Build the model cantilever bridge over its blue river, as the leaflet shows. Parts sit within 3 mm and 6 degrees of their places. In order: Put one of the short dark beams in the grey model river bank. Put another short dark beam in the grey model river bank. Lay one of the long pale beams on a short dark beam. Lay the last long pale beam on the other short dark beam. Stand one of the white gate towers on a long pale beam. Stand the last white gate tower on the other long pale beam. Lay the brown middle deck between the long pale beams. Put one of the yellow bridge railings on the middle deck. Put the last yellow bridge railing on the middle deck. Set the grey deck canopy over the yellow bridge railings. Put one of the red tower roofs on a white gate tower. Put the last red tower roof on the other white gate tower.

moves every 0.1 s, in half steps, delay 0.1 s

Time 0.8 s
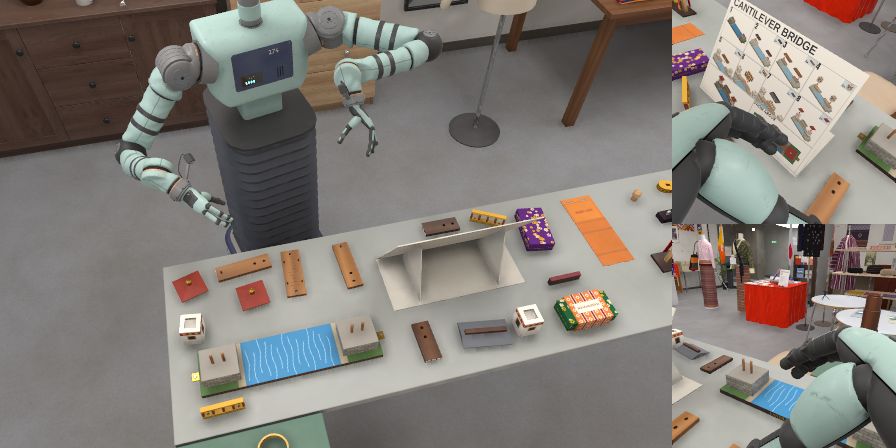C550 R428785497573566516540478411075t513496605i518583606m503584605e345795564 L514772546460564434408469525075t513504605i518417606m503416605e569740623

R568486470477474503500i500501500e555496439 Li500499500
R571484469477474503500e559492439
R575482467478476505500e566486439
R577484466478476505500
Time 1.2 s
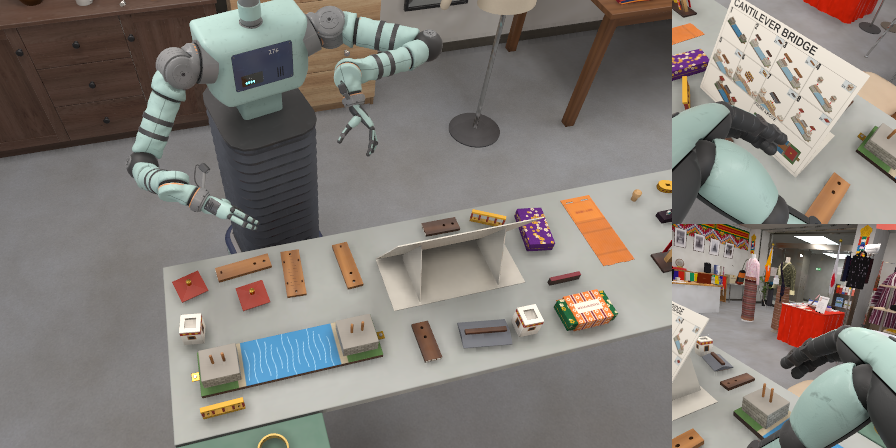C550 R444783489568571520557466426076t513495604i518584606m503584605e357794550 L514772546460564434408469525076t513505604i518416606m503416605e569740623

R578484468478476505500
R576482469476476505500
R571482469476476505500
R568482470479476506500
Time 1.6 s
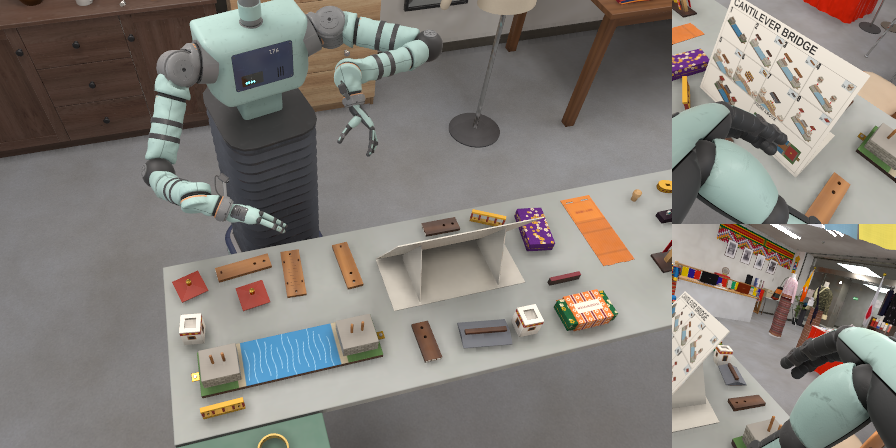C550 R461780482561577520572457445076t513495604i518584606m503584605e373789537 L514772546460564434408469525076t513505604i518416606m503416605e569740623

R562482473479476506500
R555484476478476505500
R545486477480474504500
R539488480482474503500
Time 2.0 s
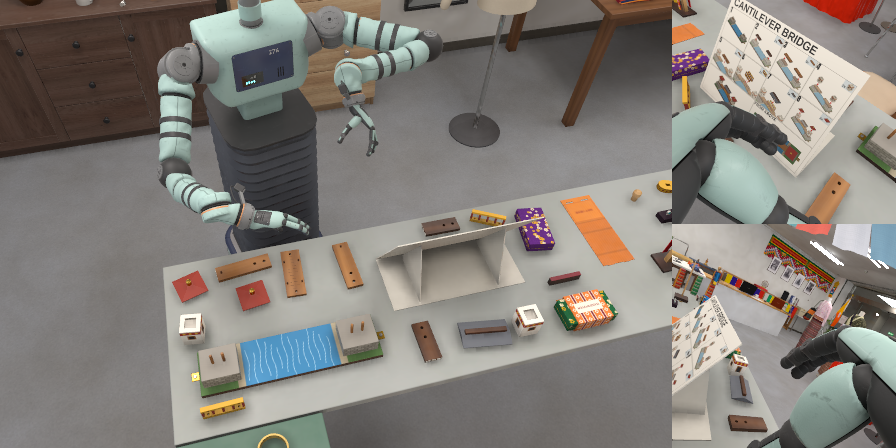C550 R474777475554582518582453467076t513495604i518584606m503584605e388780528 L514772546460564434408469525076t513505604i518416606m503416605e569740623

R532488483481474501500
R523490486483476500500
R516492491487482501500
R509494494489486500500
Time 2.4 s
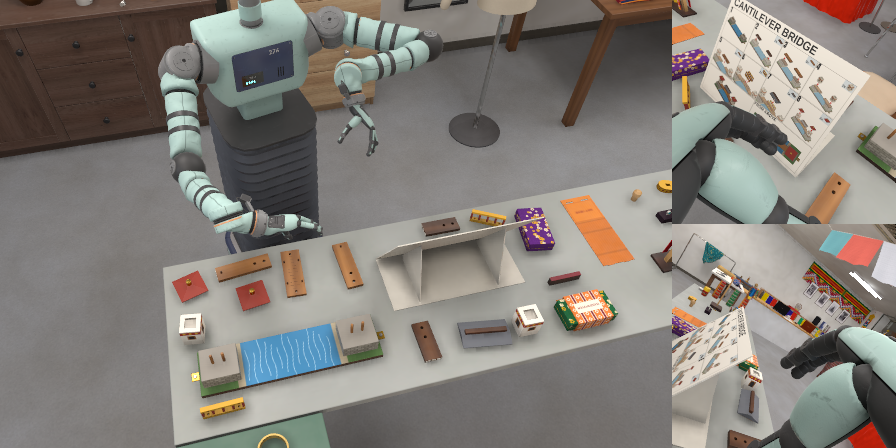C550 R481776471549585518587452492076t513495604i518584606m503584605e401768522 L514772546460564434408469525076t513505604i518416606m503416605e569740623

R504496498491490499500
hold
hold
hold
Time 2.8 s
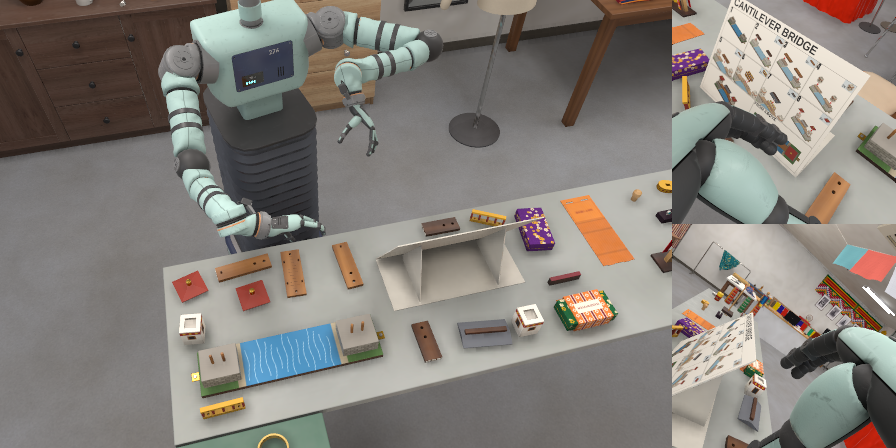C550 R482776470549586517587451498076t513495604i518584606m503584605e404766521 L514772546460564434408469525076t513505604i518416606m503416605e569740623

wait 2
R497494503
hold
R497496503
hold
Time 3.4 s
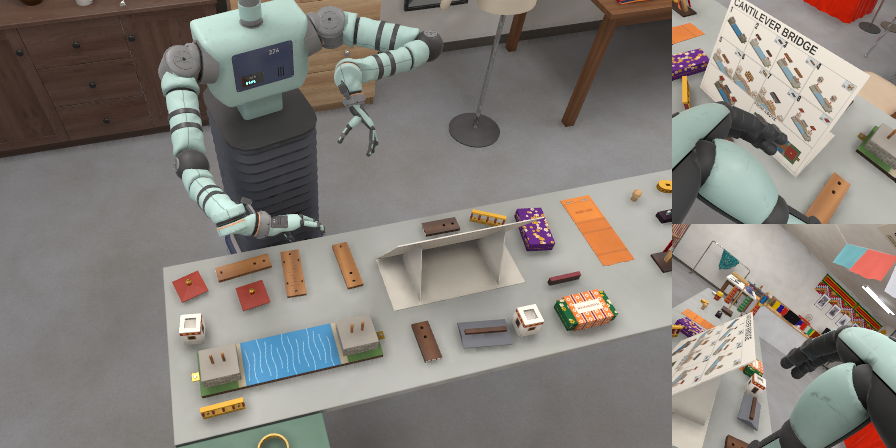C550 R482776470549586517587451497076t513495604i518584606m503584605e403766521 L514772546460564434408469525076t513505604i518416606m503416605e569740623

hold
B501500497
B505500487
B510500473
B514501460
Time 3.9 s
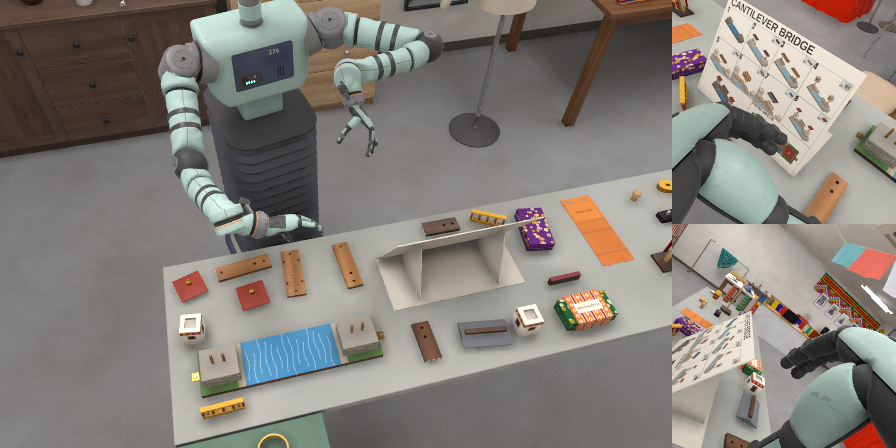C550 R478775469549586515587451495076t513495604i518584606m503584605e400766521 L512772544459564435409469527076t513505604i518416606m503416605e570740615

B518501449
B522500440
B524499432
B526500428
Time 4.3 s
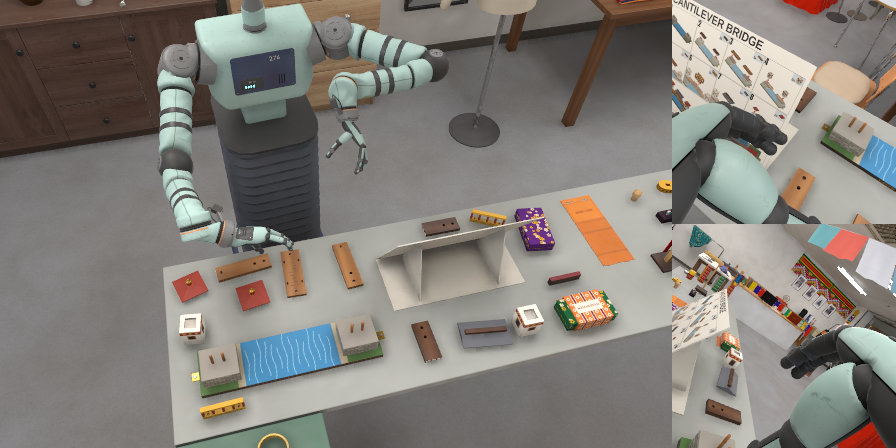C550 R456776456551586507585451481076t513495604i518584606m503584605e386766521 L502772524448564443415469542076t513505604i518416606m503416605e570740584

B526500427
B525500429
B523500434
B521500442
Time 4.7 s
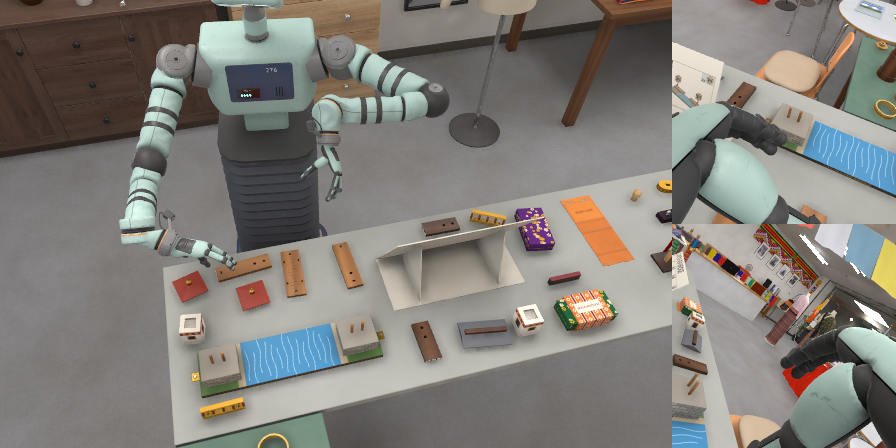C550 R426776446551586497580451464076t513495604i518584606m503584605e373766524 L485772504438564454425469558076t513505604i518416606m503416605e565740554

B518500451
B514500462
B509500476
B503500490
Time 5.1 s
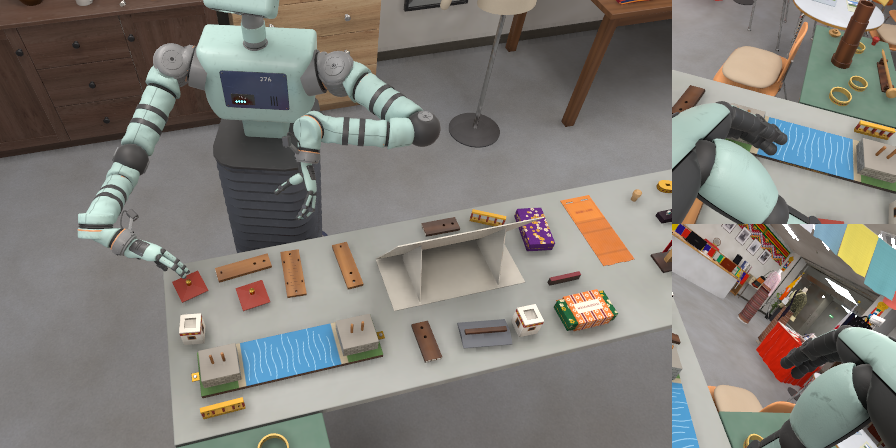C550 R402776443550586489573451453076t513495604i518584606m503584605e361766528 L469772491432564464434469569076t513505604i518416606m503416605e556740528

R501494508500500500500
hold
hold
hold
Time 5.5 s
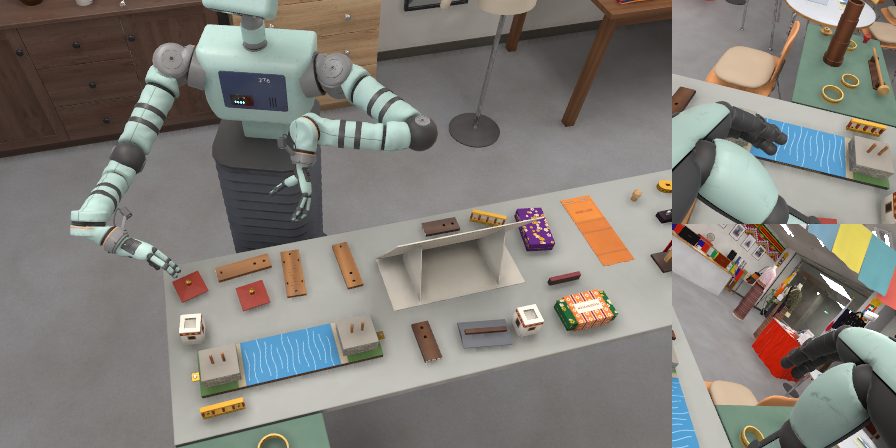C550 R399775444550586488572451451076t513495604i518584606m503584605e359766529 L467772491431564465436469570076t513505604i518416606m503416605e554740526

hold
hold
hold
hold
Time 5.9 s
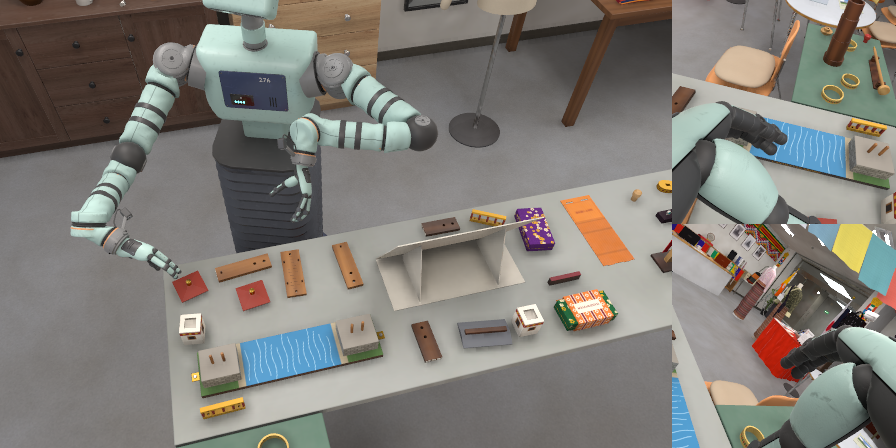C550 R399776443550586489572451451076t513495604i518584606m503584605e360766529 L467772490431564466436469570076t513505604i518416606m503416605e554740526

L496502495506494500500
L492510481513486499500
L491520473516478498500
L495530472518472497500
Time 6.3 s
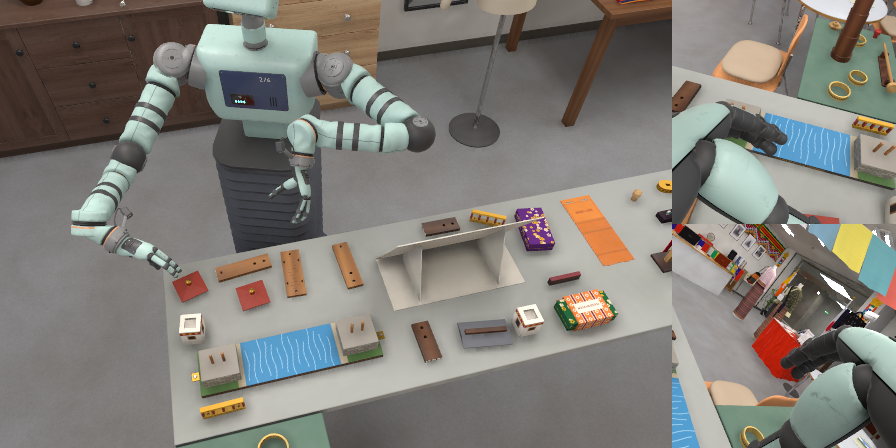C550 R399775444550586488572451451076t513495604i518584606m503584605e360766529 L466773488433566465432466565076t513505604i518416606m503416605e552740523

L503534475519470499500
L510536481519470499500
L518538491519470499500
L526540494519470499500
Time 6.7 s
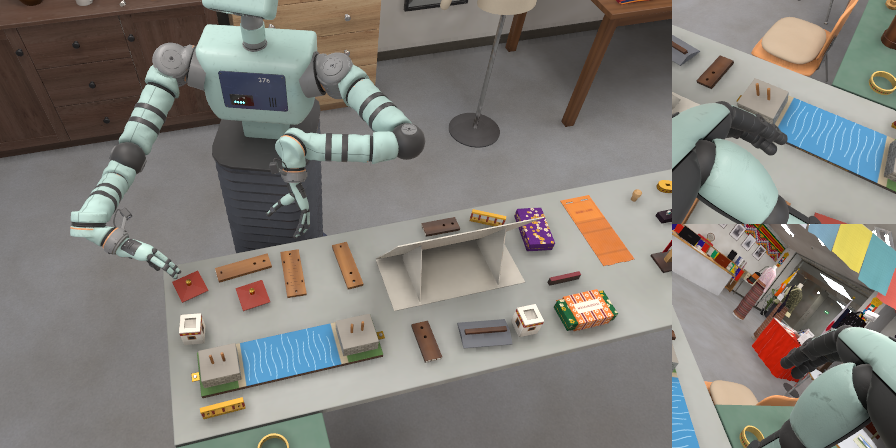C550 R399776443550586488572451451076t513495604i518584606m503584605e360766529 L467783482444573462418458540076t513505604i518416606m503416605e544741518

L534542499519470499500
L541542505516470498500
L546542512516468498500
L552542516516468498500
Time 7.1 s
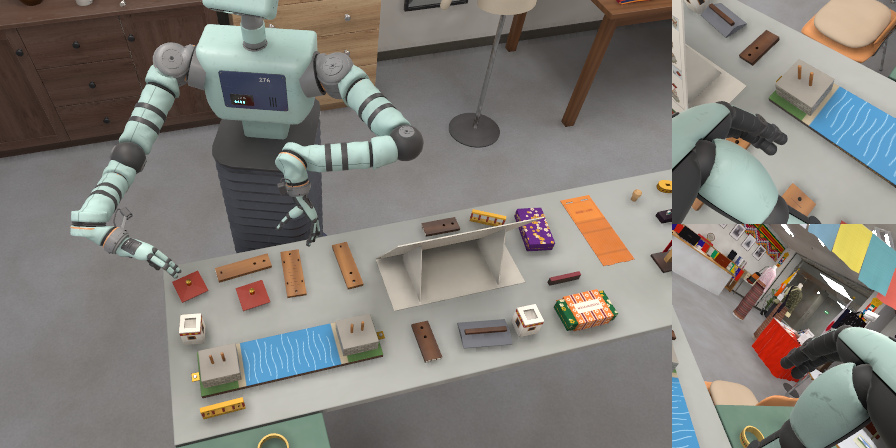C550 R399776444550586488572451451076t513495604i518584606m503584605e360766529 L474792481452578460412455517076t513505604i518416606m503416605e545742518

L558542522514468498500
L561540527513468499500
L567540531512466497500
L570538534514466497500
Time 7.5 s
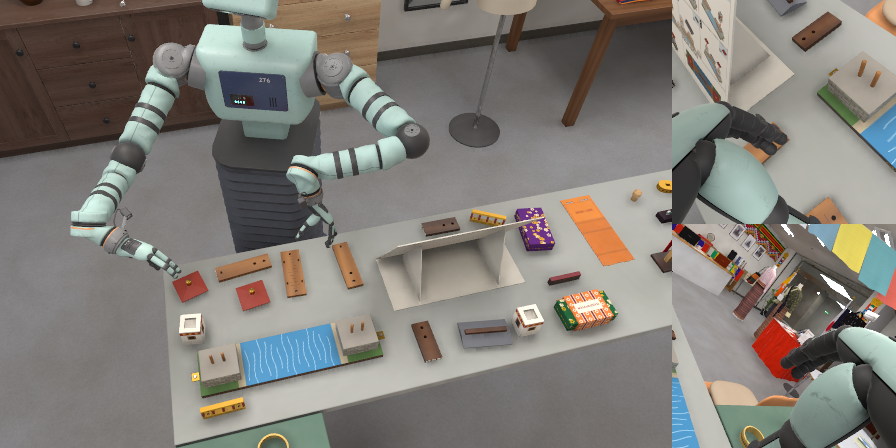C550 R399776444550586488572451451076t513495604i518584606m503584605e360766529 L487802485463583459411455490076t513505604i518416606m503416605e550743522

L574536539514468497500
L575534541512466497500
L576532544510466498500
L579530546510466498500
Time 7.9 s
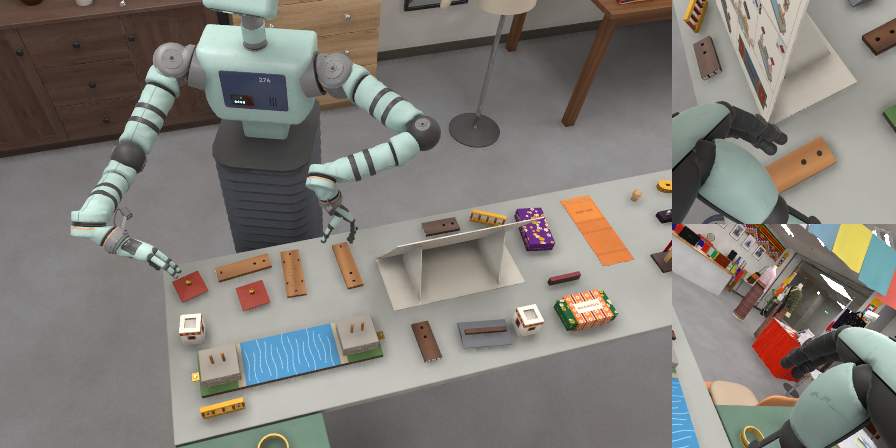C550 R399776444550586488572451451076t513495604i518584606m503584605e360766529 L504811493475588459417459463076t513505604i518416606m503416605e558743530

L580528547511466495500
L581526549511466495500
L581526549509466496500
L579524550509466496500
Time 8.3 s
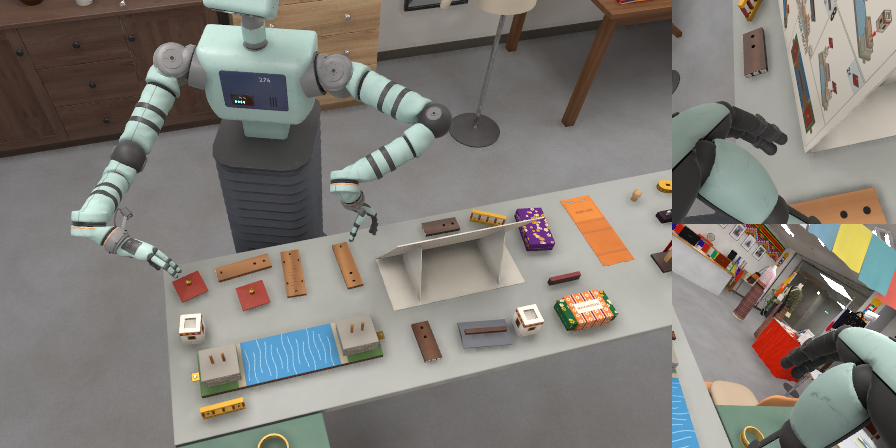C550 R399776444550586488572451451076t513495604i518584606m503584605e360766529 L522818503488591461429464440076t513505604i518416606m503416605e566740540

L579522550510466494500
L579520550510466494500
L576518549510468494500
L573516548510468494500
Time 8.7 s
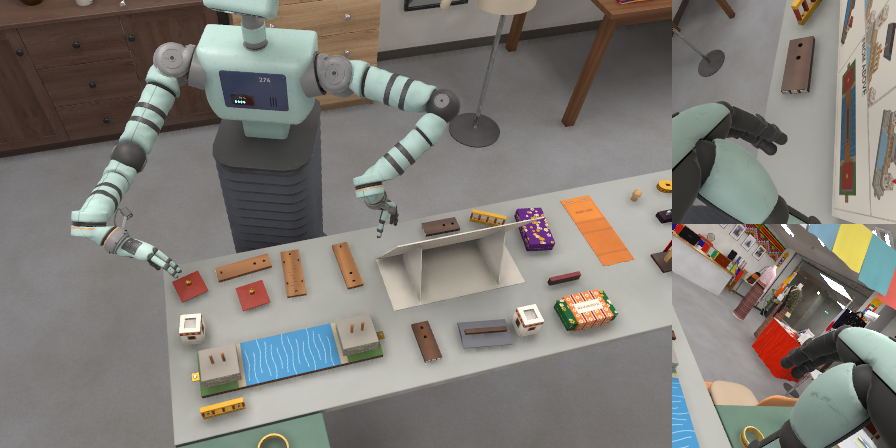C550 R399776444550586488572451451076t513495604i518584606m503584605e360766529 L541824514500594466446472421076t513505604i518416606m503416605e572737550

L573516546510466494500
L571516547509466494500
L570514545508466493500
L567514542510466492500
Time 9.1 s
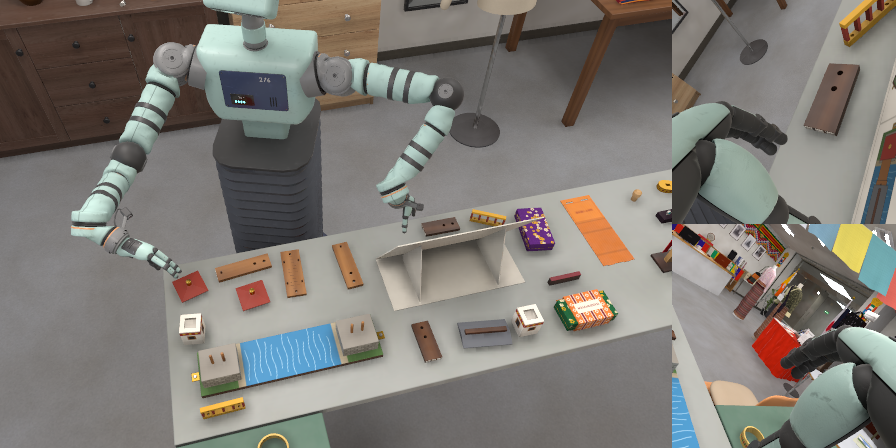C550 R399776444550586488572451451076t513495604i518584606m503584605e360766529 L557828525512596475467480408076t513505604i518416606m503416605e574733557

L564514541511468491500
L563514539511468491500
L560516536511468491500
L558520537511468491500
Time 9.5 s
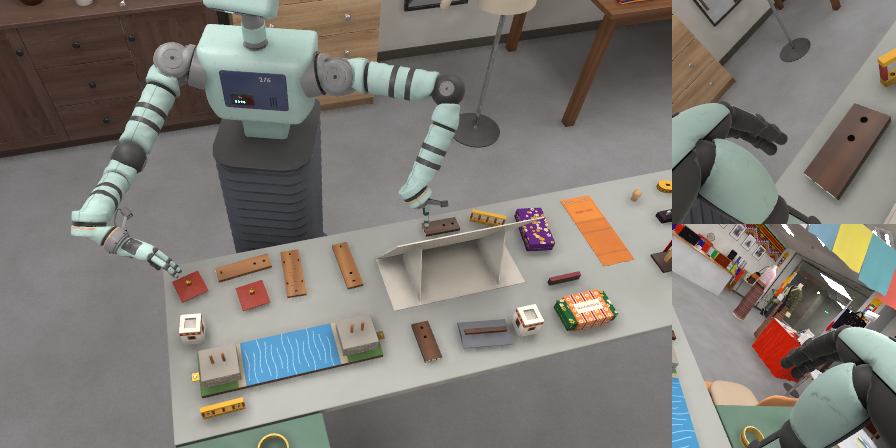C550 R399776444550586488572451451076t513495604i518584606m503584605e360766529 L573832534523596487491489401076t513505604i518416606m503416605e575733560

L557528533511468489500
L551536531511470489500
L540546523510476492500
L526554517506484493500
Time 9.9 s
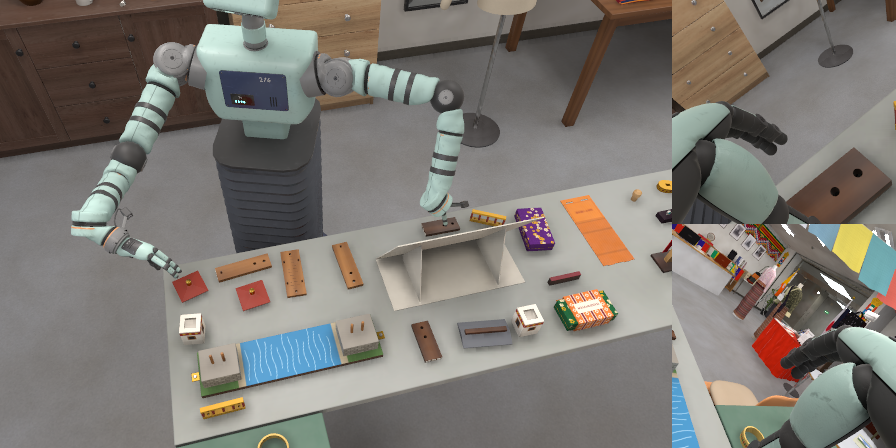C550 R399775444550586488572451451076t513495604i518584606m503584605e360766529 L587840542532595504517498402076t513505604i518416606m503416605e575742558

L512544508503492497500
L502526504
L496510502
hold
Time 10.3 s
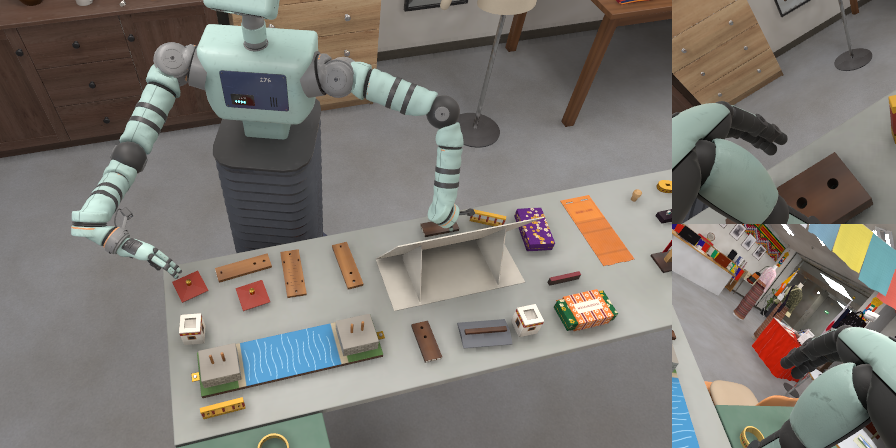C550 R399776444550586488572451451076t513495604i518584606m503584605e360766529 L590849543533594508523501403076t513505604i518416606m503416605e573749556

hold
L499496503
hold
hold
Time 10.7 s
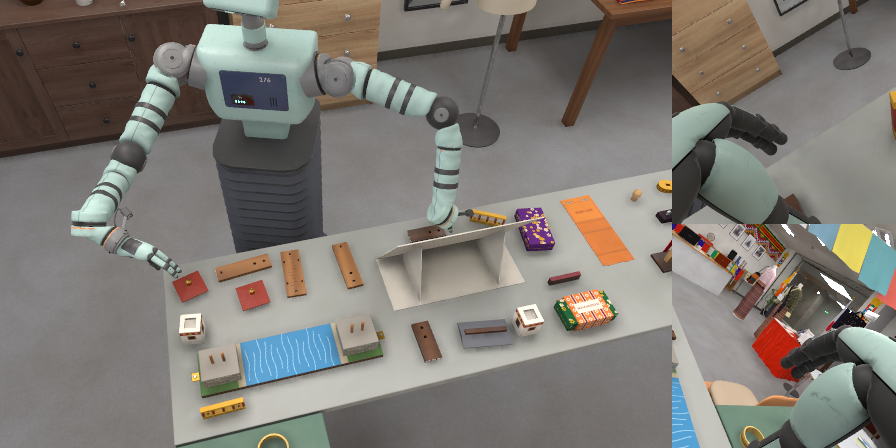C550 R399776444550586488572451451076t513495604i518584606m503584605e360766529 L590849543533594508523500403076t513505604i518416606m503416605e573749556

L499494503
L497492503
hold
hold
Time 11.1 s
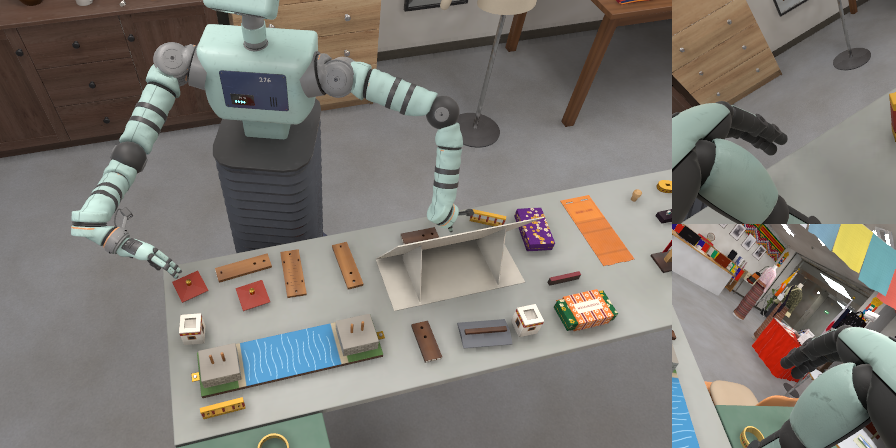C550 R399776444550586488572451451076t513495604i518584606m503584605e360766529 L590849544533594508523500403076t513505604i518416606m503416605e574748556

hold
L496470506t500494500i500504500m500505500
L490442513498496501500
L476430525496488506500i500504500m500505500
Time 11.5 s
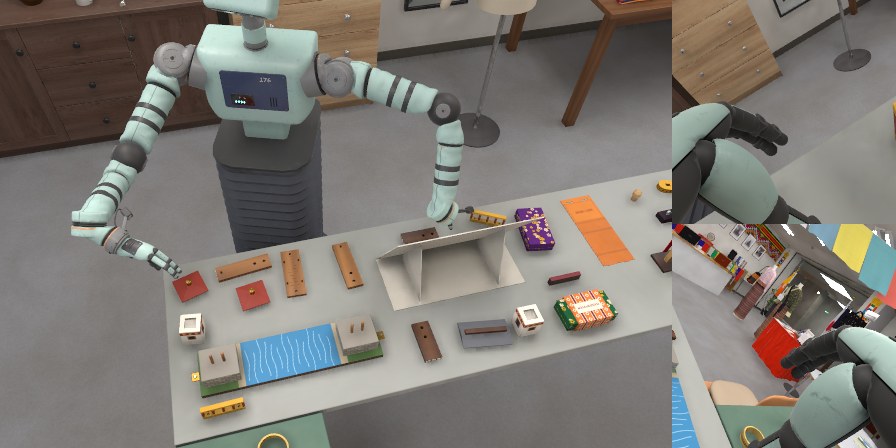C550 R399776443550586488572451451076t513495604i518584606m503584605e360766529 L589845544533594508523500403071t513502605i518419606m503418605e574746557

L458434541496482512500t500497500i500504500m500504500
L446460554495476513500t500492500i500504500
L439490562493470514500t500499500i500501500
L440510565490466513500i500501500
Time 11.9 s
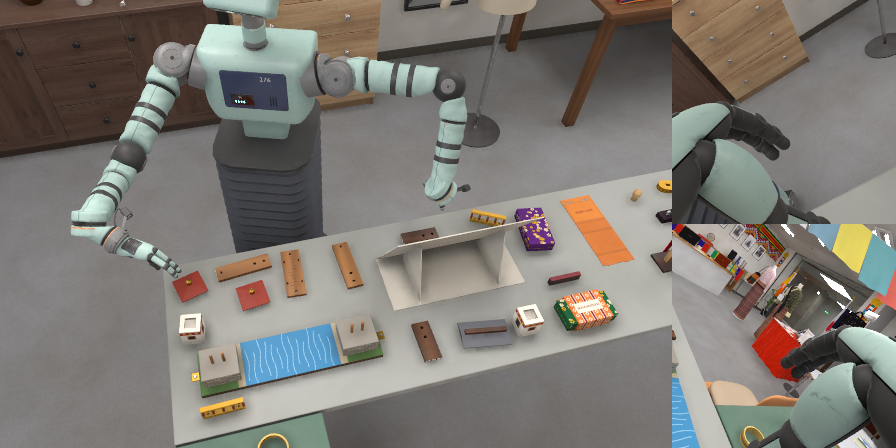C550 R399775444550586488572451451076t513495604i518584606m503584605e360766529 L578835555523597508540498408059t513495605i518424606m504423605e577731566

L443520566489466509500
L447524567490466506500
L454526566489466505500
L459524564487468501500
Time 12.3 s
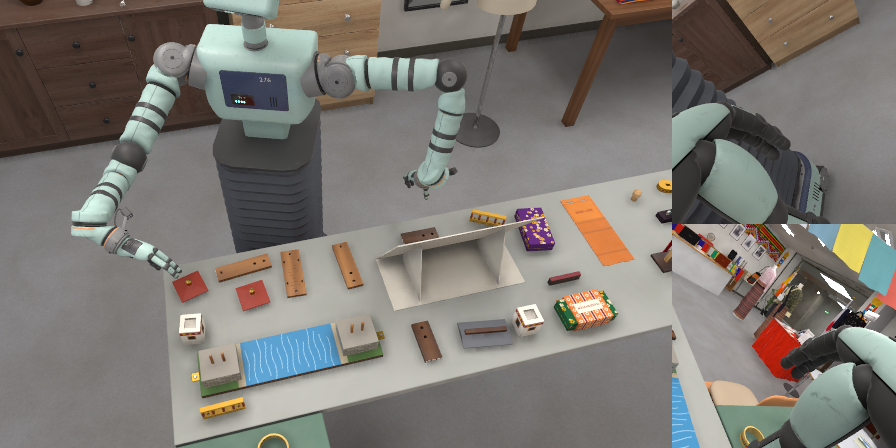C550 R399776444550586488572451451076t513495604i518584606m503584605e360766528 L566841569517598504562493422061t513498604i518424606m504423605e577728571

L463522563488468498500
L467522561490468497500
L471522561490470496500
L475520560489470494500
